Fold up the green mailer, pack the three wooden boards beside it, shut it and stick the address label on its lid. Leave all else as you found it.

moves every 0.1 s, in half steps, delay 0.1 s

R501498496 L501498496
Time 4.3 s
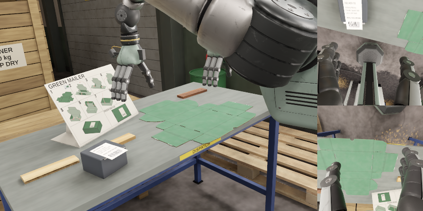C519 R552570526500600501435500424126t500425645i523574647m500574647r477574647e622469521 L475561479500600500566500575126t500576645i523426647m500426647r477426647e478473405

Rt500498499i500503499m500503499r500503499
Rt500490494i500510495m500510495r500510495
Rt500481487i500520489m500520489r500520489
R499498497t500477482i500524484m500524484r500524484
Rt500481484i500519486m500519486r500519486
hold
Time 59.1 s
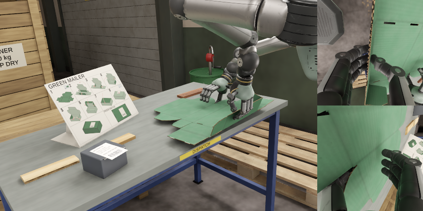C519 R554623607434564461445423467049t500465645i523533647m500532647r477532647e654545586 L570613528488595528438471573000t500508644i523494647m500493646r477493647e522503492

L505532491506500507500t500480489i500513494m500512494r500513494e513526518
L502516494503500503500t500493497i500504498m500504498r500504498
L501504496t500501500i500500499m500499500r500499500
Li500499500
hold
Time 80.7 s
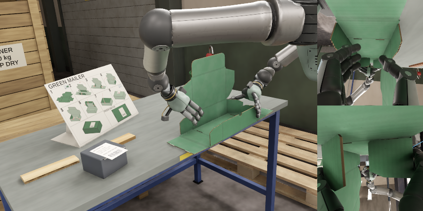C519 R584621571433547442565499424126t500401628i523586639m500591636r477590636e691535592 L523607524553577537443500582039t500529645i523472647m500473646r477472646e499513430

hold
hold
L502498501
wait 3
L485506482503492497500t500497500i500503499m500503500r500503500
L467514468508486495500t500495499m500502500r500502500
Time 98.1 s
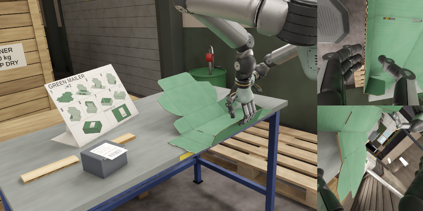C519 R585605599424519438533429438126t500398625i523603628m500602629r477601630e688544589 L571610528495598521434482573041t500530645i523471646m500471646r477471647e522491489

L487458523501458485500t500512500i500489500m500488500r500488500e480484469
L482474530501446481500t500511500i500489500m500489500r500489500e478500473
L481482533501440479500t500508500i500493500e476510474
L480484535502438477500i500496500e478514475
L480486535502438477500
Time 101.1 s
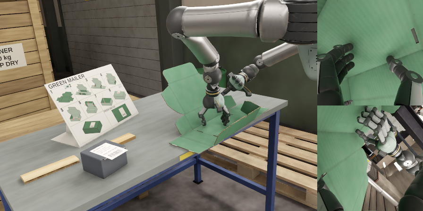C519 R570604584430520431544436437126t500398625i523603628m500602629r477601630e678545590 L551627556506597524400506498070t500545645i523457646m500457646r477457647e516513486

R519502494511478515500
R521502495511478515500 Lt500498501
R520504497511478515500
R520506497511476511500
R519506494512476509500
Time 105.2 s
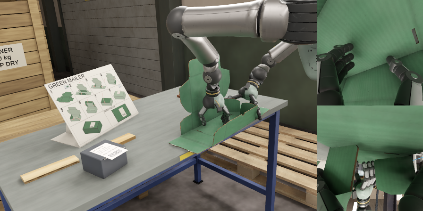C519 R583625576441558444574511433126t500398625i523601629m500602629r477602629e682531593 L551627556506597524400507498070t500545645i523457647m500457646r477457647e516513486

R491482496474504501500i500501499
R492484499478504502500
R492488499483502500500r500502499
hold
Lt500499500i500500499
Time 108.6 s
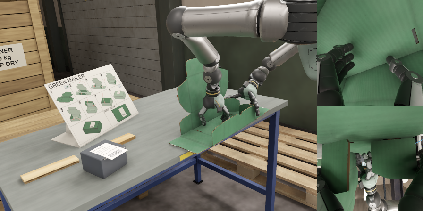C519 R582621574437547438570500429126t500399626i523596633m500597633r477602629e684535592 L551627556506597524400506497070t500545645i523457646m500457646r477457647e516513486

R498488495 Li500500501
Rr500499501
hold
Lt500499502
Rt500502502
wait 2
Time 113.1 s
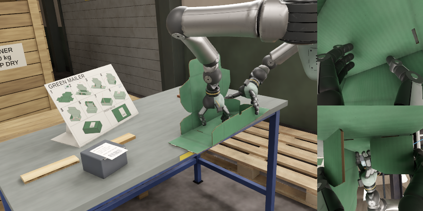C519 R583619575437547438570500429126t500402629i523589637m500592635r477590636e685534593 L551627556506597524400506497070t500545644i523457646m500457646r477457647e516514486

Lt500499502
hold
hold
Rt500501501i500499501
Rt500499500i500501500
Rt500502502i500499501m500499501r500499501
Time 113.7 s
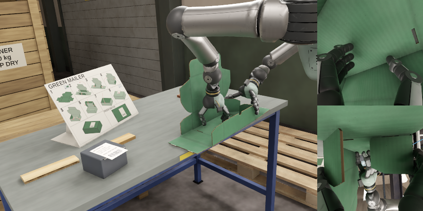C519 R583619575437547438570500429126t500401628i523589637m500591635r477589637e685534593 L551627556506597524400506497070t500545645i523457647m500457646r477457647e516513486

Rt500504503
Rt500505504m500498501r500498501 L504516495i500499500
L503510497
Ri500498501m500498501 L501502496
L501494496
L505478493t500497500i500503500m500504501r500503500
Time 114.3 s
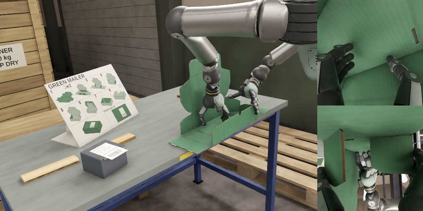C519 R583619575437547438570500429126t500403630i523588637m500590635r477588637e685534593 L551627556508597523400508498070t500545646i523457647m500457646r477457647e515513486

L507460488501502496500t500494499i500507500m500505500r500505500
Ri500497502m500498502r500498502 L505448476504514500500t500491499i500510500m500505500
L499446463512534502500t500496499i500505500m500505500r500505500
R500500496 L487452455516552502500t500495500i500504500m500505500r500505500
R500500494500502500500 L480464450520562503500t500497500m500505500r500505500e458488414
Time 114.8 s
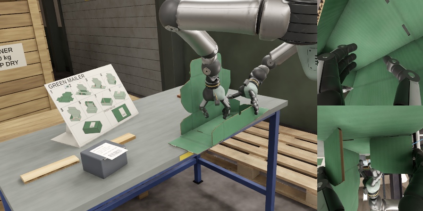C519 R583619575438547437571500429126t500403630i523587638m500590636r477588638e685533593 L551614549513595528403507522056t500538645i523465647m500464647r477463647e509505474

R503500493502504501500t500504503m500497502r500497502 L475470448521566506500t500492499i500505499e460496408
R505500491502504501500 L473472447521566506500t500499500i500502500m500501500r500501500e468504409
R505500491500506500500 L465476444522556500500t500497500i500503500m500503500r500504500e469514394
R505500491500506500500i500497501 L450484434521538491500t500490498i500505499m500506499r500506499
R507500492502506501500 L434492424520524482500t500499500i500501500m500501500r500501500e480532360
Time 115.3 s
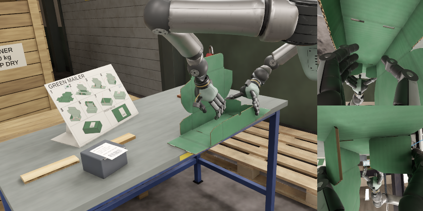C519 R584619573435547441567500426126t500405631i523586639m500588637r477587639e688534592 L540607532532587537428496570041t500529644i523471646m500470646r477470646e499506444

R505500491502506501500 L425500416517512477500m500501500r500501500e492544360
R505500493500506500500 L426502423515504478500e504534386
R505500493 L445500441513502483500e508514426
R505500498499502502500 L466500464509502488500t500501500e505508459
L488500487
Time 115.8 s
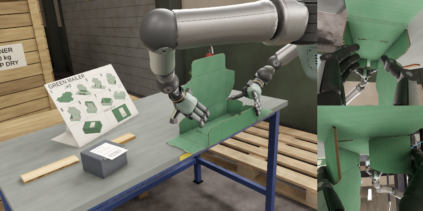C519 R585619572433547443565500424126t500405631i523586639m500588638r477587639e691534592 L525607517546576545431499572044t500532645i523470647m500470646r477470647e500513417

hold
Rt500503502i500497502r500497501
Rt500504502m500498501
Rt500504503i500496502
Rt500504503i500496502m500497501r500496502 L490502498t500497500i500504500m500503500r500503500
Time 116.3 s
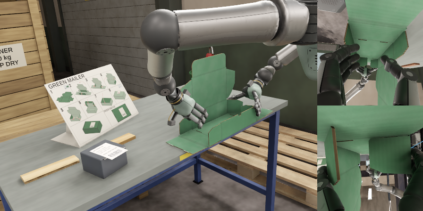C519 R585620572433547443565500424126t500406632i523585639m500588638r477586639e692534592 L525607516547576545431500573044t500532645i523470647m500470646r477470647e500513417

Rt500505503 L470510501503502497500t500495500i500505500m500505500r500505500
Rt500505504i500495503m500498502 L449518506507502494500i500505500r500505500
Rt500506504m500498502r500496503 L426526511509502493500t500498500i500501500m500501500r500501500
Ri500494503m500497502r500495503 L419532523509504493500t500491498i500505499m500504499r500504499
Rt500508505i500493504m500495503r500493504 L427536541508502496500t500499500i500501500m500501500r500501500
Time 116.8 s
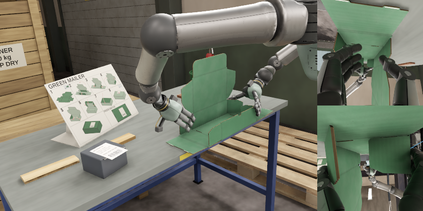C519 R585619572433547443565500424126t500407633i523585640m500587638r477586640e692534592 L510613520552571548433499574034t500527645i523475647m500474646r477475646e499517424

R501500498i500492504 L437536560t500494498i500504499m500503499r500504499
Rt500509506m500494503r500492504 L444532569t500502501i500499501m500500501r500500501
Rt500510506i500492504 L454524566
Rt500511507i500491504m500494503r500492504 L465516553i500498500
Rt500512507i500490504m500494503r500491504 L484508537r500499500
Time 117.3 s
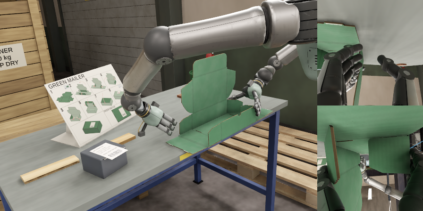C519 R585619572433547443565499424126t500407633i523584640m500586639r477585640e692534592 L495621536553570549433498574032t500526645i523475647m500475647r477476647e500525446

L509502522
Rt500513507m500493503r500490504 L525498514
Rt500512507i500490505r500491504 L528498511500500500500
Rm500494503 L523500507
Rt500512507i500489505r500491504 L519500501
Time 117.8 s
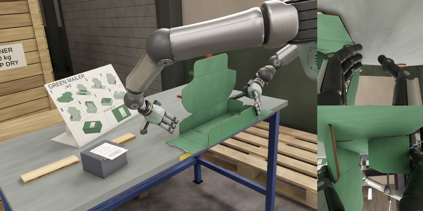C519 R585619572433547443565500424126t500408634i523583641m500585639r477583641e692534592 L500621541552570549433498574033t500526645i523475646m500475647r477475647e500526449

L517498494
L518498487
L520498486
Rt500511506i500490504 L523498485
L524500488
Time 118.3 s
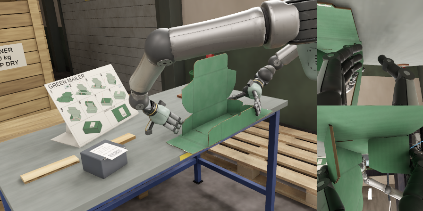C519 R585619572433547443565500424126t500408634i523583641m500585639r477583641e692534592 L505621538552570549433498574033t500526645i523475646m500475647r477476647e500525444

L524500488501500498500
L525500490503502497500t500499500i500501500r500499500
Rt500512507i500489505m500494503r500490505 L524500494504504495500r500499500
L525502496504506495500
L526502499504508495500r500499500e502502511
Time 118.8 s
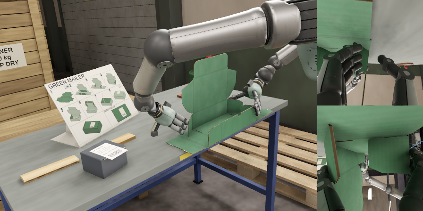C519 R585619572433547443565499424126t500408634i523583641m500585639r477583641e692534592 L511622536556567549435498576032t500525645i523476646m500475647r477476646e500526441

L523500502503508497500
L518498503503506497500
L512500502
Rt500510506m500495503 L506500500500502500500
Lr500498501
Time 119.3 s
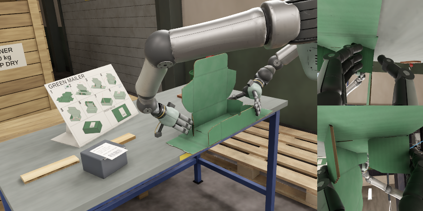C519 R585619572433547442565499424126t500408634i523583641m500585639r477584641e692534592 L515622537560565548439498579032t500525645i523476646m500475647r477477646e500526443

hold
Rt500509506i500490505r500491504
Rt500509505i500490504m500495502 L504500501503502499500m500501500
Rt500509505i500491504m500496502r500492504 L511500506504504500500
Rt500508505 L517500511505508498500r500497502
Rt500509506 L526502516506512496500r500496502
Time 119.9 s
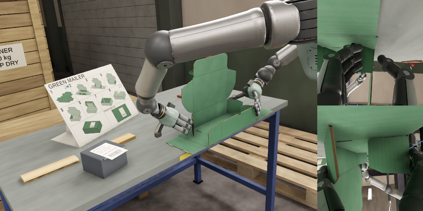C519 R585619572433547442565499424126t500407633i523583641m500585639r477584641e692534592 L516622537561563547441497580031t500525645i523476646m500476647r477478646e500527445

Rt500511506i500490504m500495502r500490504 L529502519507514494500
Rt500511507r500491504 L530502522505516493500
L528502523505516493500
Rt500514508i500488505m500494503r500489505 L531500525505514491500r500496501
Rt500516509i500487505m500493503 L530500522505512493500
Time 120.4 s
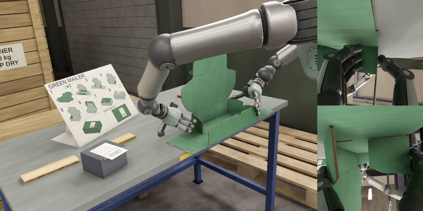C519 R586619572433547443565499424126t500406632i523583641m500585639r477584640e692534592 L522623542571557541452497588031t500525645i523476646m500476647r477477647e503531455

L525500518504508495500r500496501
Rt500517510i500486506m500493504r500488506 L527500519501500496500t500498500i500503500m500502500r500500501
Rt500519511i500485507m500491505r500486506 L529498519501490498500t500496499i500501500m500503499r500500501
Rt500524512i500487505m500488506 L525498518500484500500t500492498i500503500m500505499r500504500
Rt500523512i500488505r500487505 L523498517500484500500t500495499i500501500m500502500r500504500
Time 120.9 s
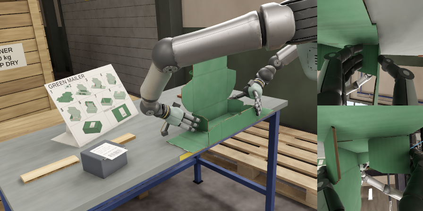C519 R586619573432547443564499423126t500407633i523583641m500585639r477584641e692534592 L526623546574553542453497588028t500524645i523477646m500478646r477475646e503534455

Rt500521511m500489505r500488505 L517498517500486500500m500501500
L517496517500488500500
Rt500520511i500489505 L514496514502488501500t500497499
L514498514502488501500
L512498513500490500500
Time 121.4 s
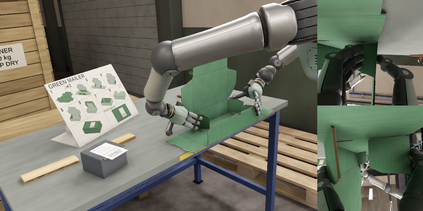C519 R586619573432547444563499423126t500407633i523584641m500585639r477584640e693534591 L528623549569553550443496582024t500522644i523478646m500480646r477474647e503535451

L510498512
L509498510
Rt500519510m500491505r500489505 L508498507
hold
hold
L502498501499510502500
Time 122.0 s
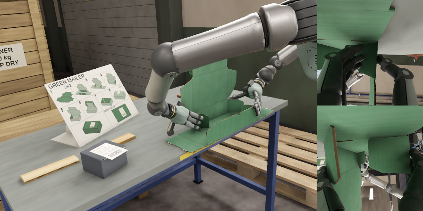C519 R586619573432547444563499422126t500407633i523583641m500585640r477584640e693534591 L528623550568553551441497581024t500522644i523478646m500480646r477473647e503536451

L497500497501520503500
Lr500505499
Rt500518510i500490504m500491504 L501498503t500496500i500501500m500501500r500506499
L503498503500496500500
Rt500517510 L504498506500494500500
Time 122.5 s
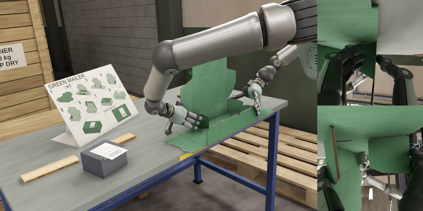C519 R586619573432547444564499423126t500407633i523583641m500585640r477584640e692534591 L528623550571553545449496586022t500521644i523479646m500480646r477474647e504535455

L504498506500494500500
L506498507t500498499
L506498507500494500500
Ri500491504m500493503r500490504 L508498507500492500500
L508498507500492500500
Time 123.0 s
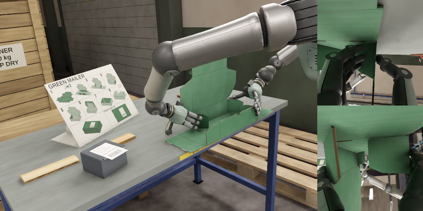C519 R586619573432547444563499422126t500406632i523583641m500585640r477583641e693534591 L528623551570553548445495584022t500521644i523479646m500481646r477474647e503535454

L507496509
L507496511500494500500
Lt500497499i500501500m500501500r500506499
Lt500497500i500502500m500502500r500504500
Lt500497499r500505499
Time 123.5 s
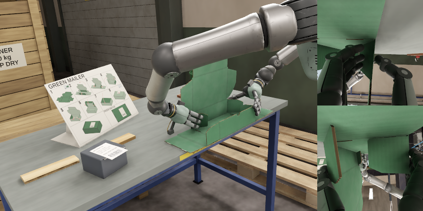C519 R585619573432547444563500423126t500407633i523583641m500584640r477583641e692534591 L529623552568553551442496582019t500518643i523480646m500481646r477478646e503536453

Rt500516509m500494503r500491504 Lt500496499i500503499m500503499
Rt500515508 Lt500495499i500503499m500503499r500506499
Ri500492504m500495503 Lt500495499i500503499m500503499r500507499
Lt500495498m500503499
Rt500516509i500491504m500494503 Lt500494498i500503500m500504499r500509498
Lt500493498m500505499
L499500502t500492497i500503499r500510497
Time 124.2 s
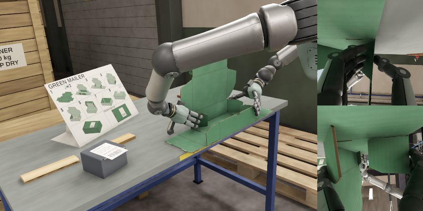C519 R585619572432547443564499423126t500407633i523583641m500585640r477583641e692534591 L529623552568553551442495581011t500514643i523485645m500485645r477481647e503536453

Lt500492497i500503499m500505499r500509498
Lt500495498r500504499
L501498498t500500501i500500501m500499500r500499500
Lt500503501i500498501m500498500r500496501
Lt500504501i500497501m500497501r500496501
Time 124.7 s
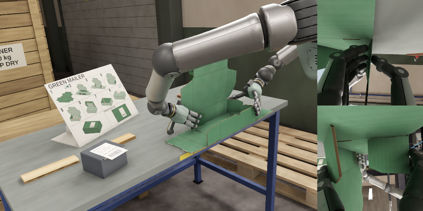C519 R585619572432547443564499423126t500408633i523583641m500584640r477583641e692534592 L528623553568553551442496581006t500511642i523487645m500487645r477485646e503536453

Li500497500m500498500r500497500
Lt500503500i500497500m500498500r500497500
Lt500504500i500497500m500496500r500496500
Lt500503500r500496500
hold
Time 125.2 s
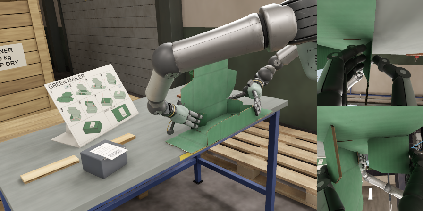C519 R585619572432547443564499423126t500408633i523583641m500584640r477583641e692534592 L528623553568553551442496581016t500516643i523483645m500482646r477478646e503536453

hold
Rt500514508m500495503r500490505 L500498500499502502500m500501500
L495498496499508502500m500501500
L490500492500514500500t500502500i500499500m500499500r500499500
L489500489498514499500t500505501i500496500m500497500
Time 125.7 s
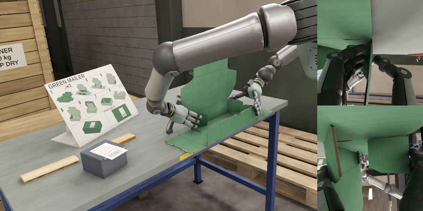C519 R585619572432547443564499423126t500408633i523583641m500585640r477583641e692534592 L527623552570553547447495584017t500517643i523482645m500482646r477477646e504535456

Rt500513507i500492503m500495502r500491504 L492500488498512499500t500506502i500497501m500497501r500500501
Rt500512507i500493503m500496502 L493500485500514500500t500508502i500494501m500494501r500497501
Rt500511507 L489498483499514502500t500505501i500497501m500497501r500500501
Rt500512507i500492504 L479496477498504506500r500501500
L471494464497494507500
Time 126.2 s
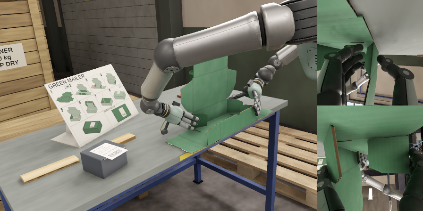C519 R585619572432547443564499423126t500407633i523583641m500585640r477583641e692534592 L524623548574555540455496589030t500525645i523477647m500477647r477476647e504533460

L462484443496488509500
L458470429495488509500t500502500i500498500m500498500r500499500
L476460421493488508500t500504500i500496500m500496500r500496500
L503454422493488508500
Rt500511507i500493503m500497502 L531454424489490511500
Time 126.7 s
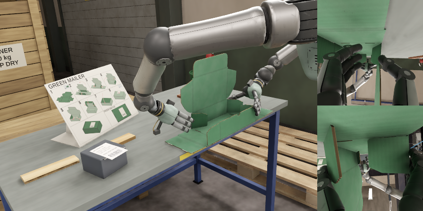C519 R585619572432547443564499423126t500408633i523583641m500585640r477583641e692534592 L517615530564563545445496584036t500528645i523474647m500474647r477474647e499522437

Rm500497501 L549460426485490511500
Rt500511506 L556462425485490511500
Rt500510506i500494503r500492504 L558464424488490510500
Rm500498501 L558476424491494507500
Rt500512507i500493503m500497502r500491504 L560488426495498502500
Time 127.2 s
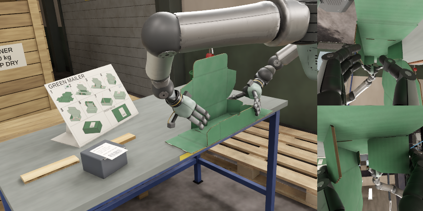C519 R585619572432547443564499423126t500407633i523583641m500585639r477583641e692534592 L530606509552574542438499578038t500529645i523473647m500473647r477473647e501515411

Ri500492503m500496502 L550496440
L538498456498500499500
Ri500493503 L520500475
hold
hold
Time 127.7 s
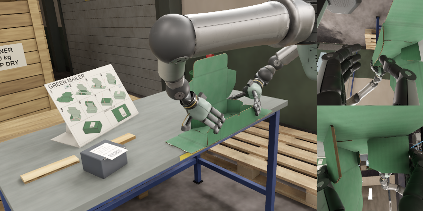C519 R585619572432547443564499423126t500407633i523582641m500585640r477583641e692534592 L538606499552575542437500578038t500529645i523473647m500473647r477472647e505516401

Rt500513508i500492504r500490504
L503500497
L513504488
L524514477500498500500
Rt500512507m500497502r500491504 L526534476
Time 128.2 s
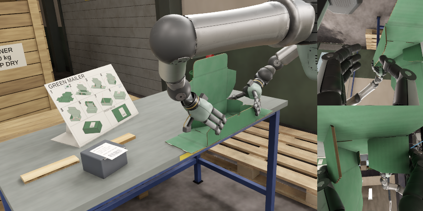C519 R585619572432547443564499423126t500407633i523583641m500585640r477583641e692534592 L541608496552575542437500578038t500529645i523473647m500473647r477472647e506517399

Ri500493503m500497501 L523550479502498501500
Rt500511506r500492504 L513552488
Rt500510506m500498501 L505542498
Rt500511506r500491504 L499524504
Rt500513507i500492503m500496502r500490504 L496510509
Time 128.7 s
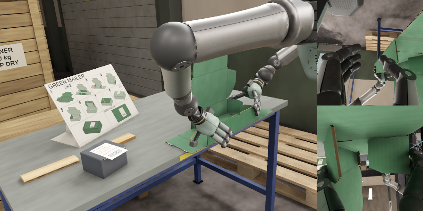C519 R585619572432547443564499423126t500407633i523583641m500585639r477583641e692534592 L544619494552574542437500577038t500529645i523473647m500473647r477472647e505520402

Rr500489505 L493502512
Rt500514508i500491504m500495503 L491502518
Rt500516509i500489505m500494503r500487505 L490502520497500501500
Rt500517509m500493503 L490500520497500503500
Rm500494503 L490498522495500507500
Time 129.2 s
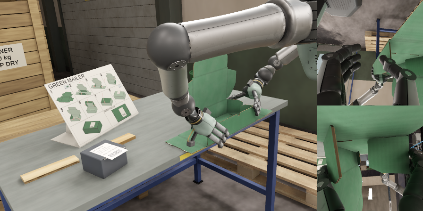C519 R585619572433547443564499423126t500408633i523582641m500584640r477582641e692534592 L541620499551575541437500577038t500529645i523473647m500473647r477472647e503520407

Rr500488505 L492498522492500510500
L496498522492500510500
L496500522492500510500
L498500523490500509500
L500498523492500510500t500501501
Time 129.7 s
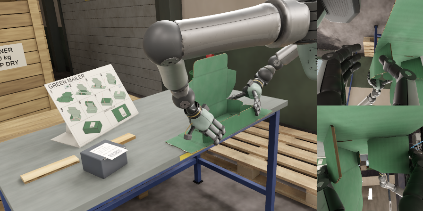C519 R585619572433547443564499423126t500408633i523582641m500584640r477582641e692534592 L539620505544583535436501577038t500528645i523473647m500473647r477472647e500519416

L501498520493502508500
L503498514493502506500
L505500515493500506500
L506498517493500508500
L512498526489500513500
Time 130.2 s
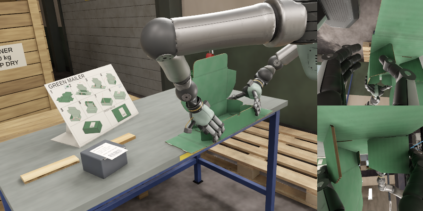C519 R585619572433547443564499423126t500408633i523582641m500584640r477582641e692534592 L540620510538588530437501577038t500529645i523473647m500473647r477472647e499518425

L516498532486500516500t500502500i500499500m500499500r500499500
L522498534482502519500t500503500
L524498533482502521500t500502500
L527498531482502519500
L531496531486502516500t500502500
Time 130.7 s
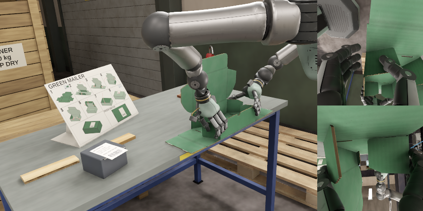C519 R585619572433547443564499423126t500408633i523582641m500584640r477582641e692534592 L544620518522596515436503577039t500529645i523472647m500472647r477472647e500514449

L531498526489502513500t500503500
L525498518493502508500t500499500i500502500m500502500r500502500
L523498513497502503500t500497499m500502499r500502499
L522500510t500492499i500504499m500504499r500504499
L521500508t500486496i500507498m500507498r500507498
